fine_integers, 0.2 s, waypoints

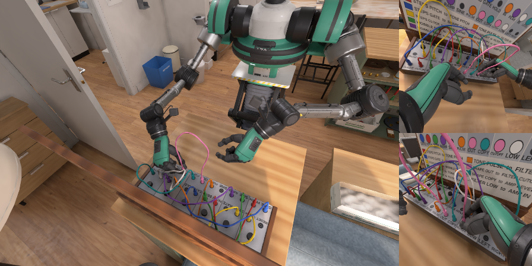R 630 -101 90, -12 57 -81, 98 21 1, 0, tips 15 36 124, 16 56 126, 6 45 63, -10 42 56, -22 41 51. L 544 3 158, -3 -83 -56, -92 -19 33, 9, tips 15 -30 124, 15 -63 125, 6 -43 74, -10 -40 66, -21 -39 60. Base. Camera 877 145 635, -57 -37 -73, -46 88 -8
63007,-10137,9028,-16371,-20375,-5307,0,1499,3566,12422,1605,5561,12561,635,4499,6255,-1022,4176,5589,-2176,4144,5104,54405,339,15765,18521,-12610,6246,869,1492,-2975,12429,1519,-6341,12504,620,-4346,7392,-968,-4020,6592,-2101,-3908,5965,0,0,0

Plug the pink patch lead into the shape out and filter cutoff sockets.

62987,-10155,8719,-16372,-20353,-5263,39,1590,4845,11979,1830,4302,12060,631,4488,6256,-1045,4199,5575,-2131,4144,5088,54451,325,15745,18521,-12606,6240,883,1459,-2979,12432,1503,-6319,12497,574,-4377,7333,-973,-4034,6572,-2076,-3897,5958,7,6,-2
